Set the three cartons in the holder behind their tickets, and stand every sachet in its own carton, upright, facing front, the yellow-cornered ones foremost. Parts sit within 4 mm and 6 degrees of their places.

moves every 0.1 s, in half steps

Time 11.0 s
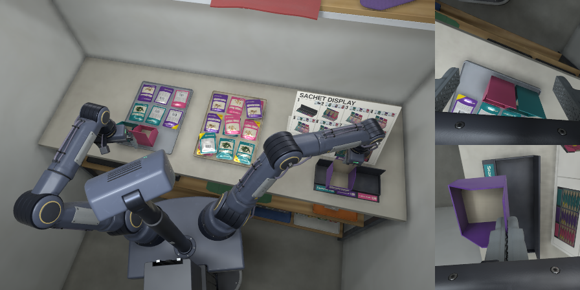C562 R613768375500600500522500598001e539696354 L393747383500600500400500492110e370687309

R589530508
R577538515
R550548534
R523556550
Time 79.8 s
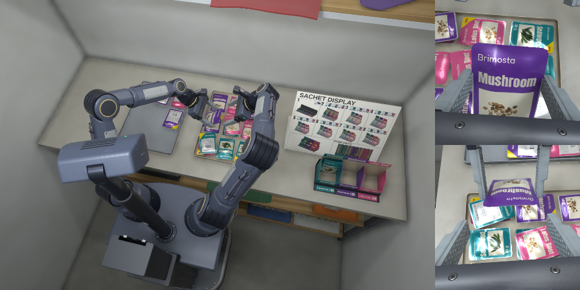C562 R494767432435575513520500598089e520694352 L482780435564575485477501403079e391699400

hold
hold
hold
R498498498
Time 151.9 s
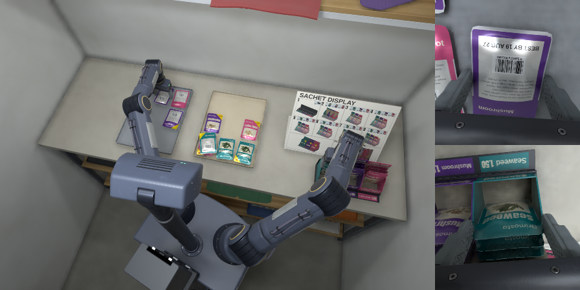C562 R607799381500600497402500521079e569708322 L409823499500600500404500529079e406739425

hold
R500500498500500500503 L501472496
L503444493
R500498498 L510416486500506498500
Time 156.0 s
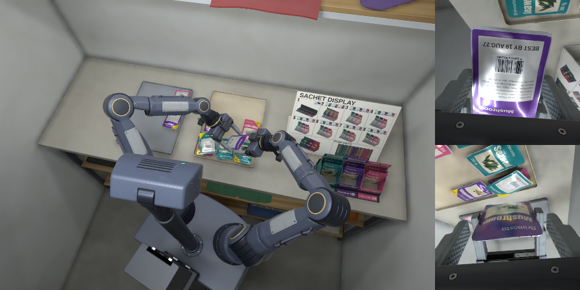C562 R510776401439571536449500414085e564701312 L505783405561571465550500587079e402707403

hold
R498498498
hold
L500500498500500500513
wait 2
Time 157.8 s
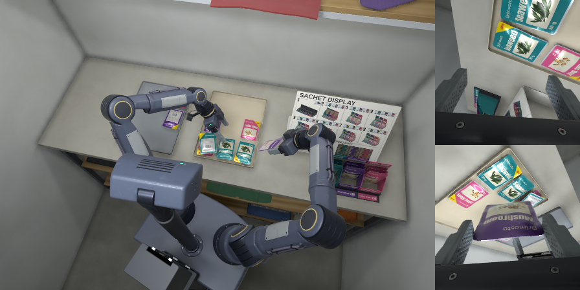C562 R547759389454584528429484432079e556693297 L493784419546585474505527596092e406700396

R630482464467538488500 L475532539486446537500
R634490465467540486500 L473534542488444537500
R632496468469540485500 L473532542492442534500
R630502468472542483500 L473530540494442532500
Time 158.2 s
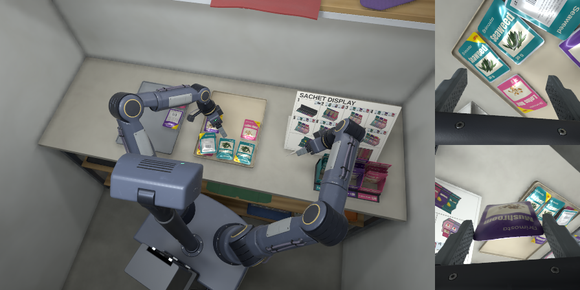C562 R575756382469593519411479459079e559695301 L487792428532593482458531586092e413699398

R634506467472544483500 L471530542496440533500
R630514468474542482500 L471530540499440531500
R629522470476542482500 L471528542503440528500
R624526469478540482500 L471528540505440526500
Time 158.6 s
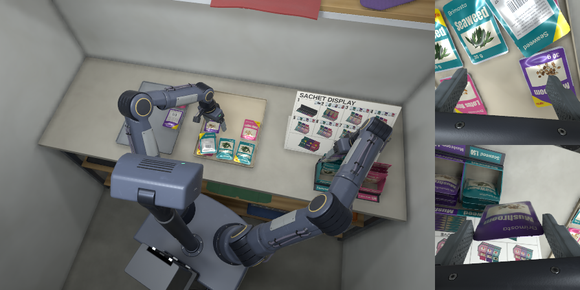C562 R604759376486599508401486493079e565700308 L481799437516598492419518557092e421699399

R619530472480538481500 L472526538506444523500
R604532477485534482500 L474522533506450521500
R580528481489526486500 L480518526505462517500
R550518487492518489500 L487510517506474509500
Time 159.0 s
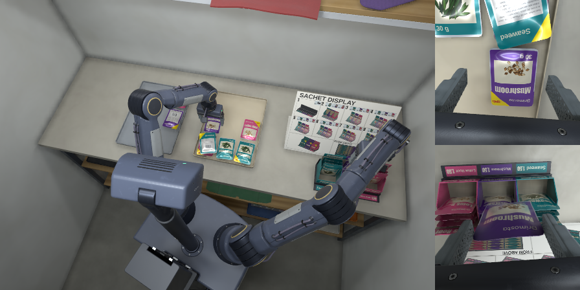C562 R626765371497600498402498518079e571708317 L476804444502600499403502524092e428700400

R521508494
L496498501
L498500498500500500500
R498498498
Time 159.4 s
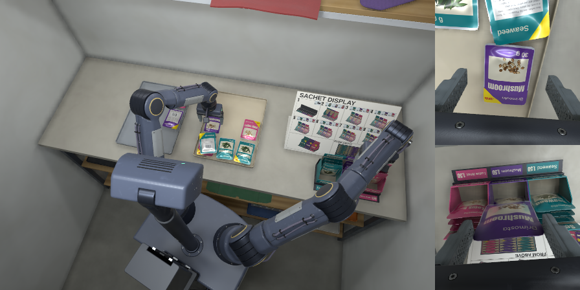C562 R629766370499600496402500522079e572710318 L475804445500600500402500519092e429700400

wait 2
L498498498
L496498499
hold
L496500501
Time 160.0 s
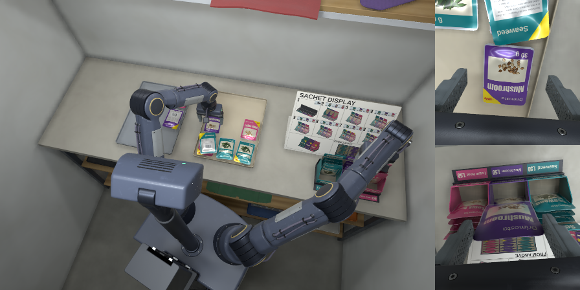C562 R629766370500600496402500521079e572710318 L475804445500600500402500519092e429700400

hold
hold
R498514502 L499524496500500500494
R499534506 L501548494
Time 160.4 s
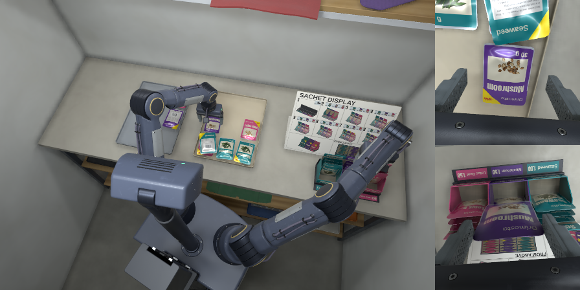C562 R629767370500600496402500521079e572710318 L475806445500600500402500519092e430701401

R499550506 L499560494
R498558502 L499554496e511526526
R498568500 L498544498
R498572502 L498532498
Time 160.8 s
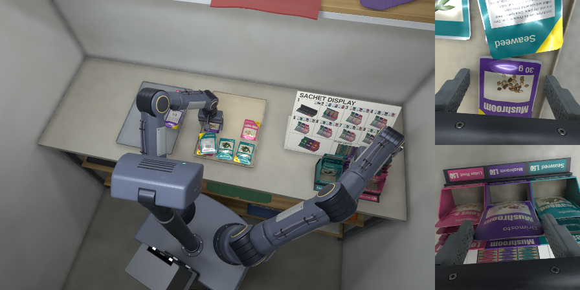C562 R629780372500600496402500521079e574712318 L475818445500600500402500519086e432706406

R498572502 L498520498
R498562502e518522501 L498510498
R498544500e514518501 L496504501
R498532500 L496502499
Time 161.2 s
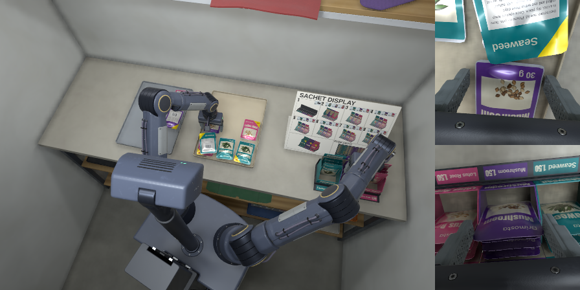C562 R629794372499600496402500522079e577716319 L475821445500600500402500519086e433707408

R498522500 L496502499
R498514500 L496504499
R498510500 L496506499
R498508500 L496508499
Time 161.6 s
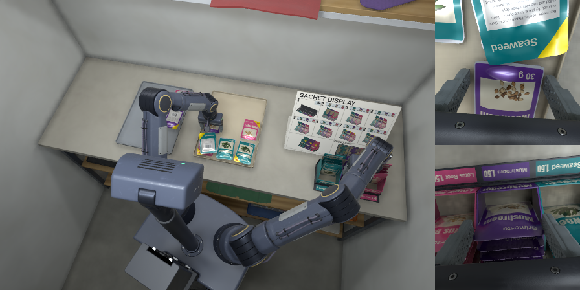C562 R629798373500600496402500522079e578717319 L475822445500600500402500519086e433708408

hold
L496506501
R498500498 L498504500500500500489
hold
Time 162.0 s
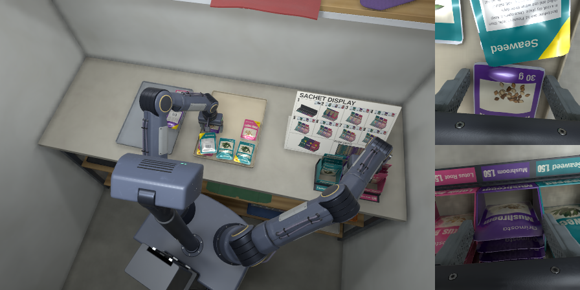C562 R629799373500600496402500522079e578718320 L475823445500600500402500519086e434708408

hold
hold
hold
L498500498
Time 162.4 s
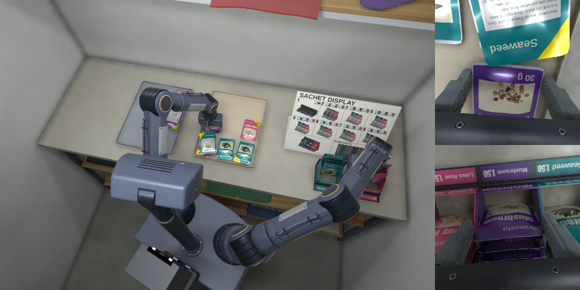C562 R629799373500600496402501522079e578718320 L475823445500600500402500519079e434708408

hold
L498500498500500500495
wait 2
R498500498500500500503 L498496498
L498492498
L500490502
R498494498 L501490504
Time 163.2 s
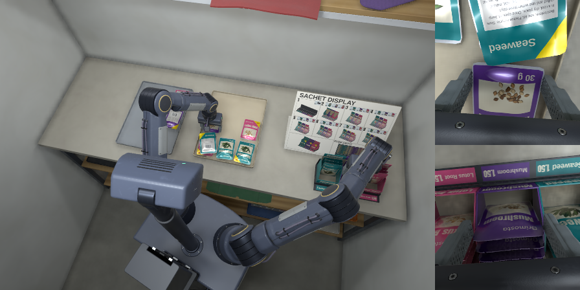C562 R629799373500600496402501522082e578718320 L475822445500600500402500519079e433708408

R498478498 L501492506
R496458499 L499486506
R494438499500500502500 L498462502
R484428499499506506507 L502432498500504498500
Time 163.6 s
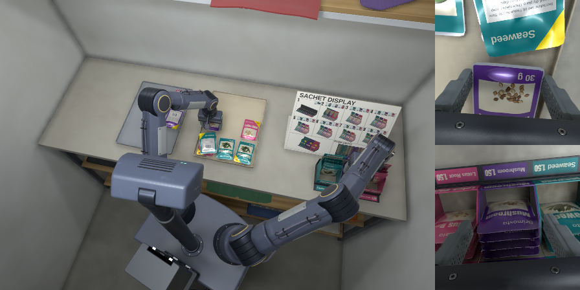C562 R629791373499600496402500521082e576715319 L475818446500600500402500519079e432706406

R450434503497526517500 L516406485499516494500
R414444508495544527500 L535392469498528490500
R393452513490556534500 L556400449499546484500
R386460521487560539500 L571418434498560478500
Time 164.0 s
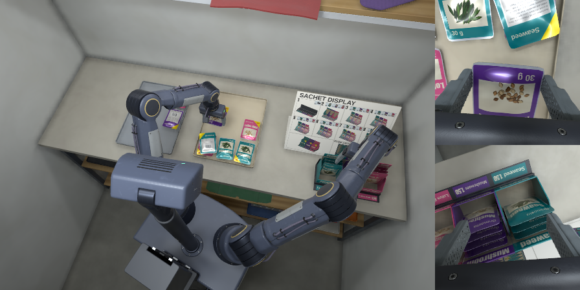C562 R613779374481598495414485548089e573711319 L482797440507600499408507539079e426698398

R385462527484562544500 L582436428501568473500
R388462533480562544500 L588450427507568470500
R391462536477560543500 L592458426511568470500
R390460542474558545500 L596460426515568471500
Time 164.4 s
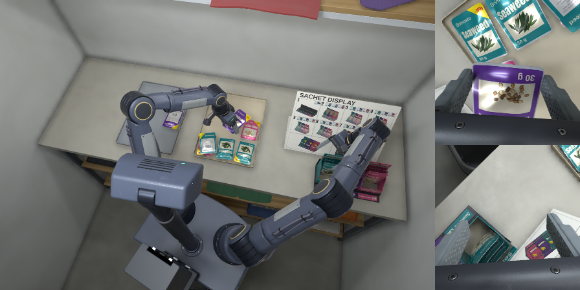C562 R590770381450587498451473583089e570709321 L501785425526596495442520579079e423696394

R394460546472556546500 L596464426519566470500
R401462549469552544500 L597468429521562470500
R407462549467548545500 L593472432523558471500
R418466550471542542500 L587474439526552473500e525512516
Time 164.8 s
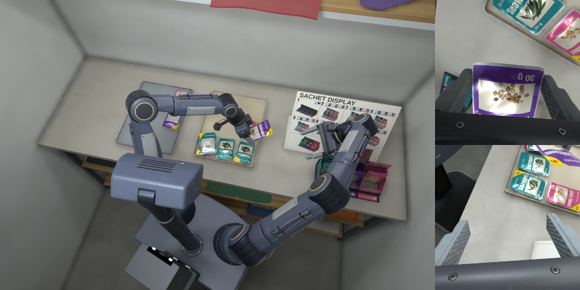C562 R569762392426567505494485599089e569709325 L522779410543590493489513598079e427697395

R432472541476532535500 L572478448522542478500
R450478529482522524500 L550484464518528485500
R473488517490512514500 L527490479509514492500
hold
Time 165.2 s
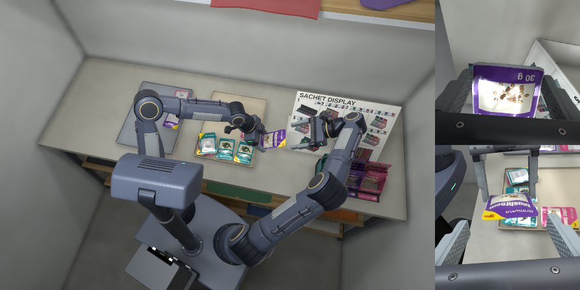C562 R558758399416553511512500599089e568710326 L534775402551586494512500599079e431698397

hold
R498498498500500500500
hold
R496502499
R482510499
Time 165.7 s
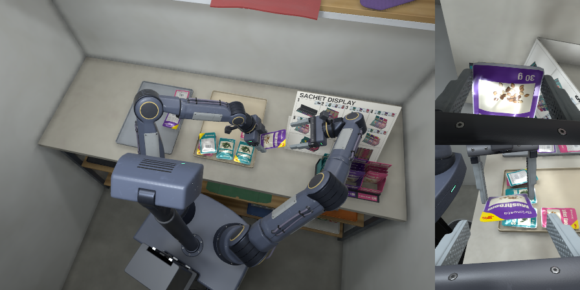C562 R558758399415552511513500599089e568710326 L534775402552585493512500599079e431698397

R466518502
R460520503
R466518502
R476512502e504504499
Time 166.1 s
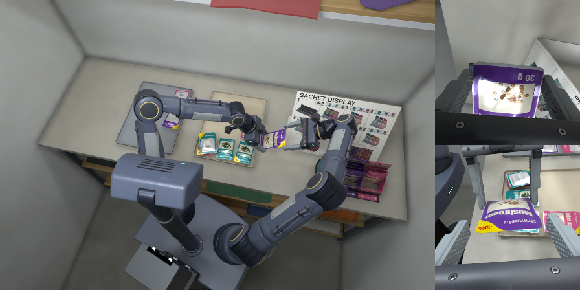C562 R551762399415552511513500599089e567708326 L534775402551585493512500599079e431698397

R484506501500498500488e504504501
hold
R496500499500500500500
hold
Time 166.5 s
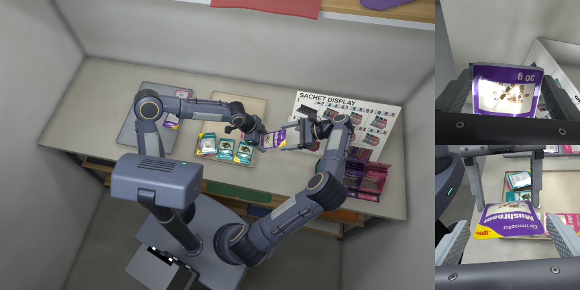C562 R549763400415552510512500599089e567709326 L534775402552585493512500599079e431698397

hold
hold
hold
hold
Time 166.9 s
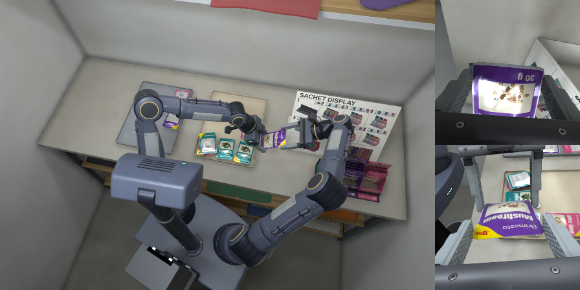C562 R549763400415552510512500599080e567709326 L534775402551585493512500599079e431698397

L498498500502500498513
hold
L498498498500500500500
hold
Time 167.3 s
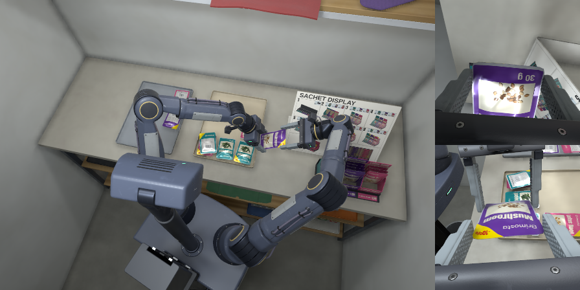C562 R549763400415552510512500599079e567708326 L534775402552585493512500599086e431698397

hold
hold
R502496498 L496496499
R515488495 L484476501
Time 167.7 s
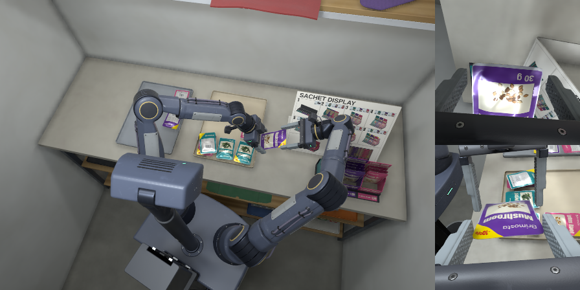C562 R550763400415552510512500599079e567709326 L534775402552585493512500599092e431698397

R531478492502500498500 L464456504
R546472485506496491500 L434464518494490503500
R557472479513490483500 L408488531487480506500
R566474472521482472500 L392510542482472511500
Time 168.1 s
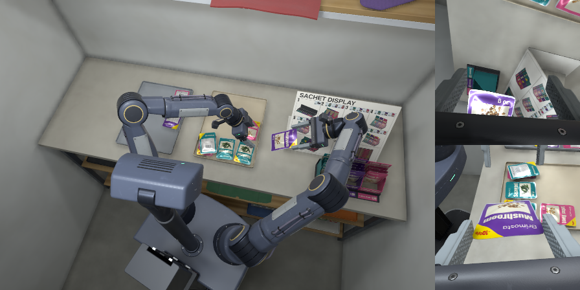C562 R561758396420559510507493599079e568709325 L519769407550586493503506600092e419694392

R569478467526476465500 L387524547480468514500
R570482463527472460500 L387534549481464516500
R568488461527468460500 L389536549483464517500
R570492463525466461500 L391538548485464517500
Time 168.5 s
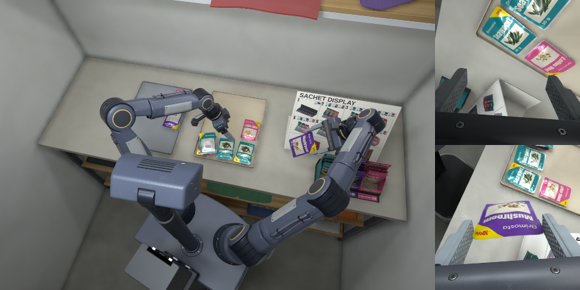C562 R577754389438578509481474595079e567706321 L495776417541591493475518595092e409692386

R572494462523462461500 L387540549485462519500
R572498462519460462500 L389540551487462519500
R575502464518458462500 L390540553487462521500
R577506464514456465500 L390540553489462520500
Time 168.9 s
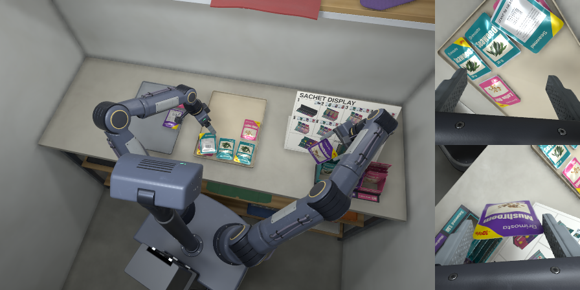C562 R593754381459591505447471579079e567705318 L472785428530595494447522582092e405692383

R579510463512454467500 L390540553491460520500
R579516465510452468500 L390542553494458521500
R577520468508452468500 L394540552496458521500
R579524467505452471500 L390542555496458521500e492516526
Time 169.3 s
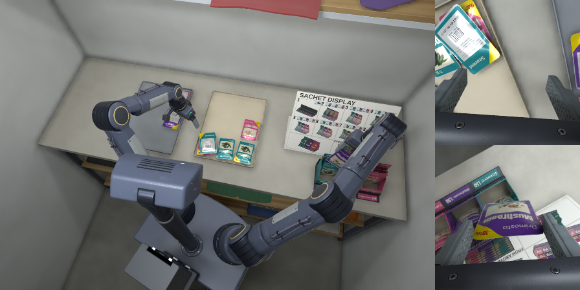C562 R610758374480598501417483553079e568705317 L448794440517598497422516560092e404693385

R577526468501456473500 L392540554498458521500e493520530
R566528474500460478500 L399538551500460520500e497520529
R557528477499466482500 L407534547502462520500
R543524482497474486500 L426528538503470516500
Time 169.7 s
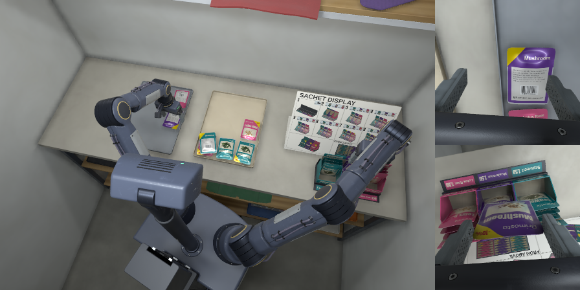C562 R624764369495600497404496528079e570708316 L427802451504600499406504535092e403698391

R534518486498480488500 L444522528502478512500
R519508491499488494500 L470510514503488506500
hold
L498498498
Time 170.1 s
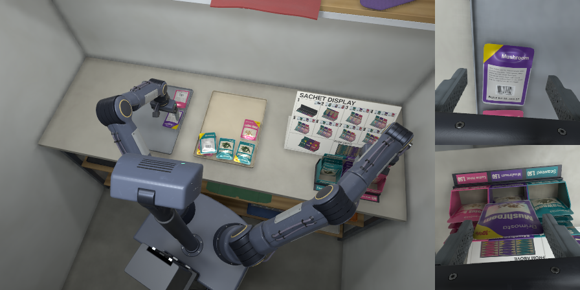C562 R628766368499600496402500521079e571709316 L422804454500600500404500527092e403699393

hold
R498502500 L500502500500500500494
R498516502 L500522510
R498532502 L499544518500502500500
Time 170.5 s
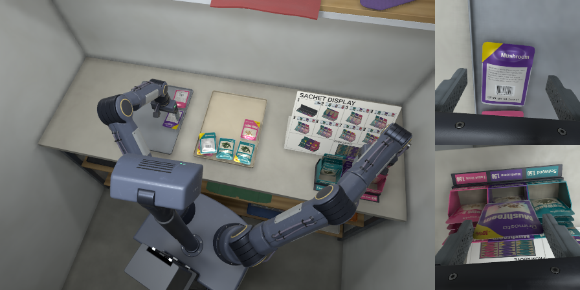C562 R628769368499600496402500521079e572709316 L422808455500600500404500528092e403700395

R498548502 L499558516
R500558502 L498556511
R500570500 L499546504
R500574502 L500532500
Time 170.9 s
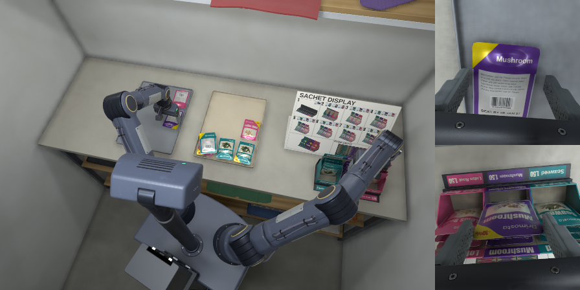C562 R628783369499600496402500521079e573711316 L422819458500600500404500528086e404706403

R500570502 L500520498
R500560502 L499512496
R500544500 L502504498
R498534500 L502500498
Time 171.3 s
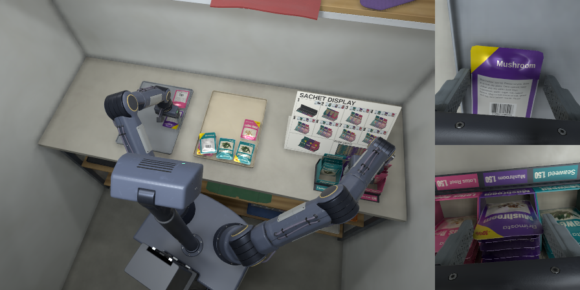C562 R628795370499600496402500521079e576714318 L422821458500600500404500528086e404708404

R500522500 L502500498
R500516498 L500504498
R498512498 L500506498
R498508498 L500506498
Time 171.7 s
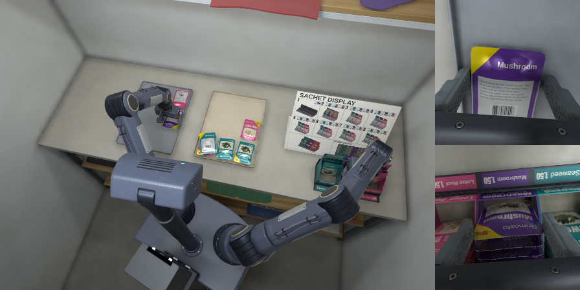C562 R628798370499600496402500521079e577716318 L422822457500600500404500528086e404708405

L500504498
L500504498
hold
hold
L500498500500500500488
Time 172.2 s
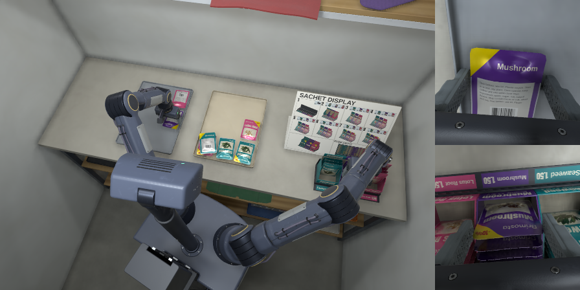C562 R628798370499600496402500521079e577716318 L422823457500600500404500528086e404709405

hold
hold
L500498498
hold
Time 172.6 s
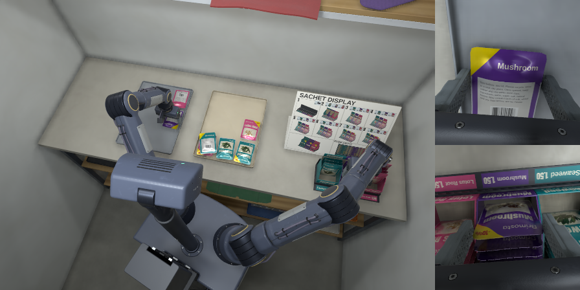C562 R628798370499600496402500521079e577716318 L422823457500600500404500528080e404709405

hold
hold
hold
R500502500500500500503 L500474498
L502446498
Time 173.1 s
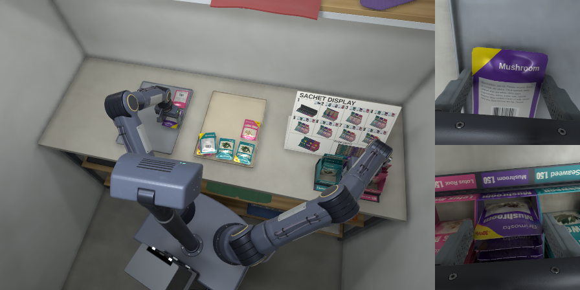C562 R628798370499600496402500521080e577716318 L422820457500600500404500528079e404708404

R500500498 L511418492498496498500
R499496496 L528408485491492496500
R499480496 L560412473484482489500
R498458498 L590428459479472484500
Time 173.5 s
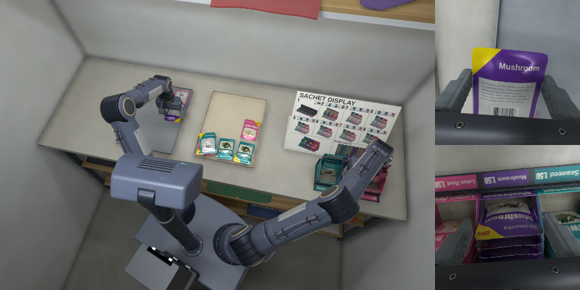C562 R628796370499600496402500521082e577715318 L432802453506600493402508518079e405701396

R492438501 L609446452474464480500
R480428504502494502507e490480488 L617458448472462481500
R444434514508478511500 L620468444470462481500e514502512
R405450525516462519500 L618474444473462485500e514504512
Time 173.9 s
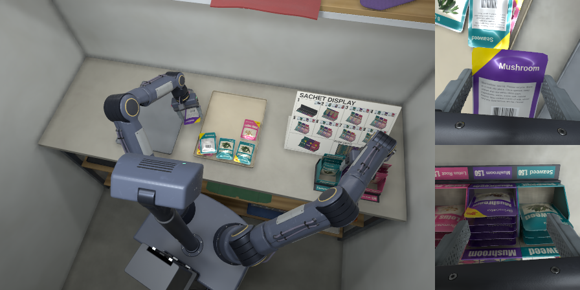C562 R620782372494600500401494510089e574710315 L457793442524594477403521487079e409699396

R380464534520452523500 L616476444473460487500
R371472538525448524500 L618478444473462487500
R367476542527448524500 L616478444472462489500
R366478545531448523500 L618478444472462491500
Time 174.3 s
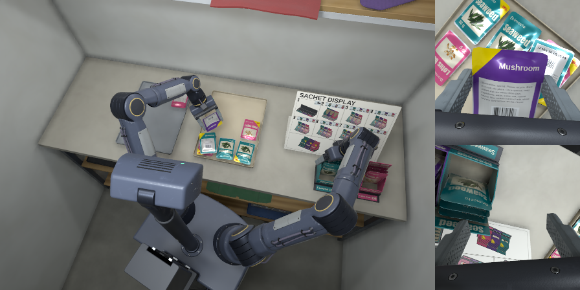C562 R592777381475596512407480470089e569704308 L483788431539586467413522456079e414699398

R364478547535450522500 L618478442472460493500
R364478547538452521500 L618480442475462494500
R367480549542452521500 L616478442475462494500
R367480551544454518500 L616478442475462496500
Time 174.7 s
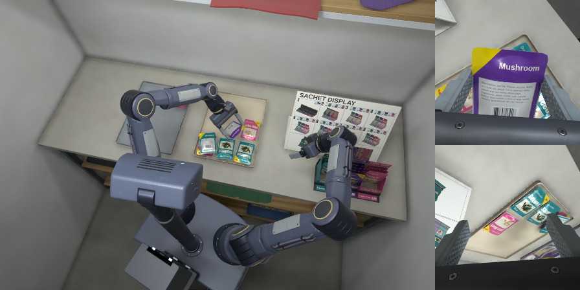C562 R564772391455586525428482433089e567702304 L508784418551578464430514430079e422699399

R375480551544458516500 L610478445475464496500
R387482547541464515500 L599480450477468498500
R409486537535472512500 L580482459482474499500
R434490526528480507500 L559486469488480500500
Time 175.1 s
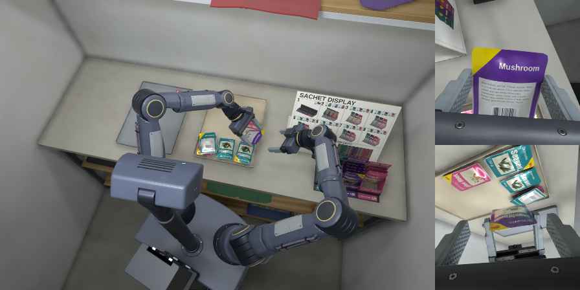C562 R543769400441573534447497415089e569704305 L528780409559572464447501415079e431699399

R464494515515490503500 L530492484494488499500
L509496494
R498498500502500502500
hold
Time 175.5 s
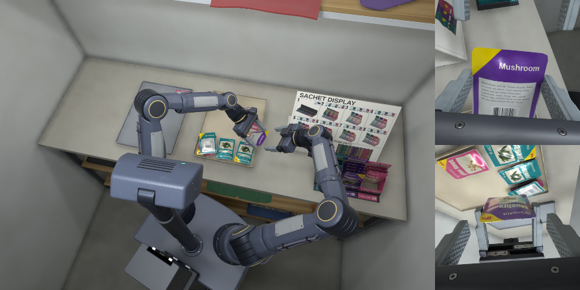C562 R540769402438570536450500413089e570705306 L530779407561571465450500413079e433699398

hold
R485512507
R472526513500500498500
R470530514
